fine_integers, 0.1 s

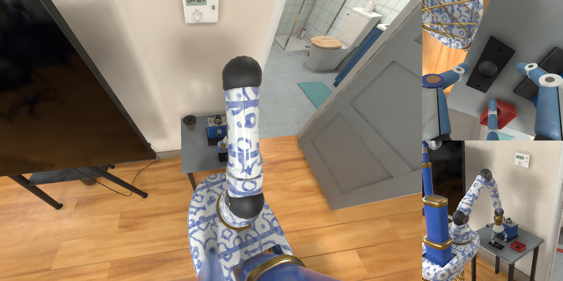R 372 -124 723, 0 0 -100, 98 -20 0, 94, tips 0 -55 147, 48 27 147, -48 28 147. Base. Camera 7 127 1477, 53 -19 -83, -34 -94 0
37204,-12448,72298,-24361,-19812,37,9388,0,-5477,14660,4759,2721,14650,-4777,2772,14667,0,0,0

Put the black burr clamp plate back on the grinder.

37261,-12461,71945,-24366,-19804,34,9423,0,-5450,14658,4786,2740,14650,-4807,2790,14667,-5,4,2
